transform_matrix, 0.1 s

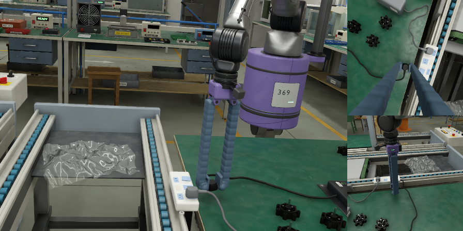R 740 -518 59, 0 0 -100, 8 -100 0, 29. Camera 1755 -884 613, -93 21 -32, 19 98 8
matrix: 0.997 0.082 0.004 0.740 0.082 -0.997 -0.003 -0.518 0.004 0.004 -1.000 0.059; gripper: 0.029

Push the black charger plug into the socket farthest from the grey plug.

matrix: 0.985 -0.170 -0.005 0.741 -0.170 -0.986 0.001 -0.519 -0.005 0.000 -1.000 0.092; gripper: 0.000
